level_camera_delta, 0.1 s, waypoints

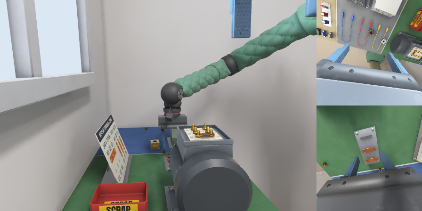R 51 312 902, 0 100 0, -100 0 -4, 60. L 104 -42 222, 0 100 0, -11 0 99, 110. Base. Camera 389, 0 16 99, 100 3 0

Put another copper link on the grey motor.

R500520502500500500500 L500500500500500500500 B500500500
